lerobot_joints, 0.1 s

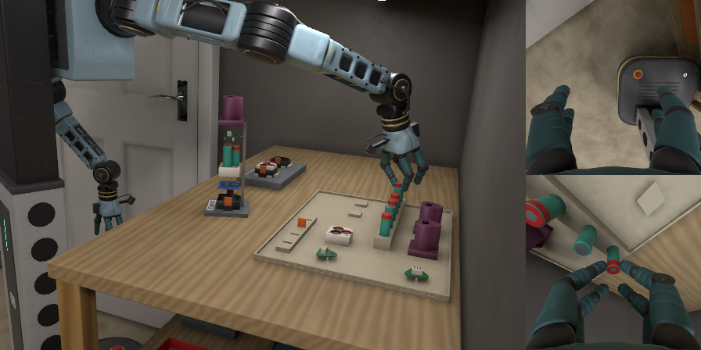R joints 73 66 -93 56 92 -51 -83, 550 -582 936, 33 -10 -94, 29 96 0, 16, tips 19 -16 131, 19 16 131, -19 14 130, -19 -15 131. L joints -9 37 -56 77 -161 43 -41, 182 249 588, 0 0 -100, 0 -100 0, 112, tips 19 66 131, 19 -66 131, -19 -66 131, -19 66 131. Torso joints 793. Base. Camera -372 -1151 1224, 63 73 -27, 77 -64 5
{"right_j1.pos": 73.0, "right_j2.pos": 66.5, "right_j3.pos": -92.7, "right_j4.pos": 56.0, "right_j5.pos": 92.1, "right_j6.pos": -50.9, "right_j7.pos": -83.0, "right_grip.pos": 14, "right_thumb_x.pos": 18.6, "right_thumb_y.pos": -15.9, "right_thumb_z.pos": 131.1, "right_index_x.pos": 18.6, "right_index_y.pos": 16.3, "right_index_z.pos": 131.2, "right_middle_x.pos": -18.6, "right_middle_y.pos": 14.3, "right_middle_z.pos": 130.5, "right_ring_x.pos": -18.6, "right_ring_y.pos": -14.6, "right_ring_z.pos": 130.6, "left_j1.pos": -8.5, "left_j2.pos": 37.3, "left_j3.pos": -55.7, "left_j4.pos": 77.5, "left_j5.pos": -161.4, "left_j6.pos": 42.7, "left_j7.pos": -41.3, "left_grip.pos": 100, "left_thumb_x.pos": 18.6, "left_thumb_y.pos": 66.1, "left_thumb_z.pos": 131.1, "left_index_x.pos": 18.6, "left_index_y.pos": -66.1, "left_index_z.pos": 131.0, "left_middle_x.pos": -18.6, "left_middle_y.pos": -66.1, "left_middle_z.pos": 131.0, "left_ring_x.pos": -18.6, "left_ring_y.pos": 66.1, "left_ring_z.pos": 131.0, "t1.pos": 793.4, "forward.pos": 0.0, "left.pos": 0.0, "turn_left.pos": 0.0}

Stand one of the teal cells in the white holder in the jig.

{"right_j1.pos": 74.0, "right_j2.pos": 67.1, "right_j3.pos": -92.4, "right_j4.pos": 57.0, "right_j5.pos": 91.5, "right_j6.pos": -52.1, "right_j7.pos": -82.6, "right_grip.pos": 0, "right_thumb_x.pos": 18.6, "right_thumb_y.pos": -5.9, "right_thumb_z.pos": 127.0, "right_index_x.pos": 18.6, "right_index_y.pos": 0.3, "right_index_z.pos": 124.2, "right_middle_x.pos": -18.6, "right_middle_y.pos": -0.7, "right_middle_z.pos": 124.5, "right_ring_x.pos": -18.6, "right_ring_y.pos": 0.4, "right_ring_z.pos": 124.6, "left_j1.pos": -8.5, "left_j2.pos": 37.3, "left_j3.pos": -55.7, "left_j4.pos": 77.5, "left_j5.pos": -161.4, "left_j6.pos": 42.6, "left_j7.pos": -41.3, "left_grip.pos": 100, "left_thumb_x.pos": 18.6, "left_thumb_y.pos": 66.1, "left_thumb_z.pos": 131.0, "left_index_x.pos": 18.6, "left_index_y.pos": -66.1, "left_index_z.pos": 131.0, "left_middle_x.pos": -18.6, "left_middle_y.pos": -66.1, "left_middle_z.pos": 131.0, "left_ring_x.pos": -18.6, "left_ring_y.pos": 66.1, "left_ring_z.pos": 131.0, "t1.pos": 793.4, "forward.pos": 0.2, "left.pos": 0.1, "turn_left.pos": 0.0}
